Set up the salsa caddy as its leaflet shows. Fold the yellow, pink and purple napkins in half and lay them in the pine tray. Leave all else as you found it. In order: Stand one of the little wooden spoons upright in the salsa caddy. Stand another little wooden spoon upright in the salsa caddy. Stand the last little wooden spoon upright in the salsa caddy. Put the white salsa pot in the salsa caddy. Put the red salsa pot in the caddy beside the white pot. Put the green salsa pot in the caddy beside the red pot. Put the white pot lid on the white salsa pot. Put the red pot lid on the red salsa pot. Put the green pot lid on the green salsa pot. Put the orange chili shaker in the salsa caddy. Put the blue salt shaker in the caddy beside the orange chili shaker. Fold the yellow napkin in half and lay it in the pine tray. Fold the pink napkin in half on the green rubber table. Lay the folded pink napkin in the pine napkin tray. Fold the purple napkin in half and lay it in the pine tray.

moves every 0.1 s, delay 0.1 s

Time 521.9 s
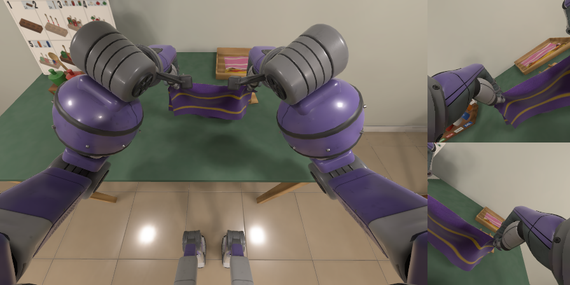C560 R523564334500594534501466594000t514537625i519550625m505550627r488547622e571581275 L471564334501594534499534406000t516461625i519447626m505451626r487453622e421580274 E500560

R500499500 L500499501
Re503498501
L500500500
hold
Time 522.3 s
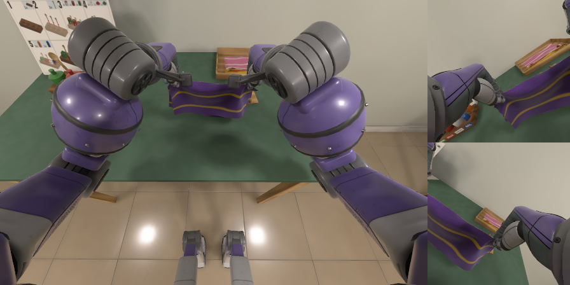C560 R523564334501594534501466594000t514537625i519550625m505550627r488547622e571581275 L471564335500594534499534406000t516461625i519447626m505451626r487453622e421579274 E500560

hold
hold
hold
hold
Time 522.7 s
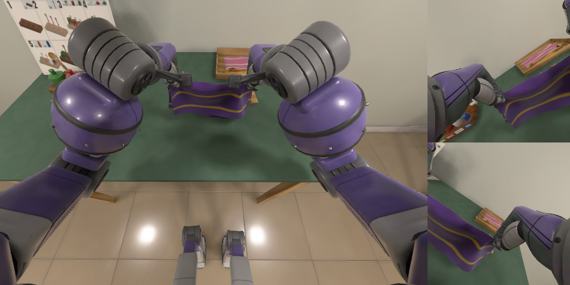C560 R522564334500594534501466594000t514537625i519550625m505550627r488547622e571581276 L471564335501594534499534406000t516461625i519447626m505451626r487453622e421579274 E500560

hold
hold
B501499500
B506495500
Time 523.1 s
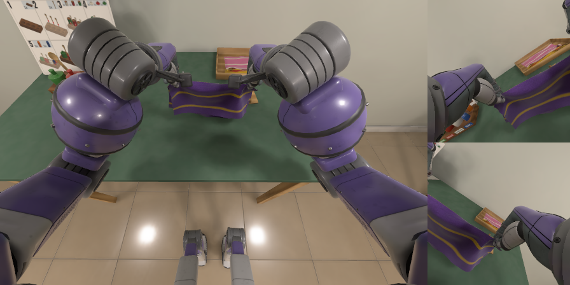C560 R523564334500594534501466594000t514537625i519550625m505550627r488547622e571581276 L471564335501594534499534406000t516461625i519447626m505451626r487453622e421579274 E500560

B514489500
B523481500
B531475501
B537471501
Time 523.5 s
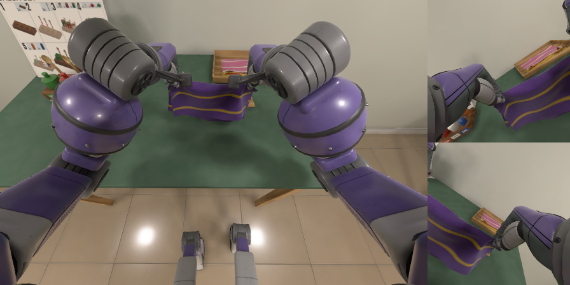C560 R523564334501594535501465594000t514537625i519550625m505550627r488547622e572581276 L471564335501594534499534406000t516461625i519447626m505451626r487453622e421579275 E500560

B540468500
B541467500
B540467501
B537470501
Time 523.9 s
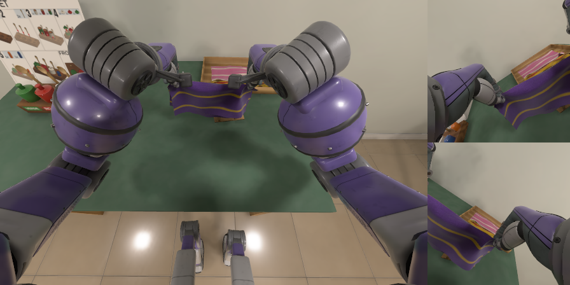C560 R523564334500594534501466594000t514537625i519550625m505550627r488547622e569581273 L471564335501594534499534406000t516461625i519447626m505451626r487453622e419579272 E500560

B532474500
B525480500
B517486500
B509493500
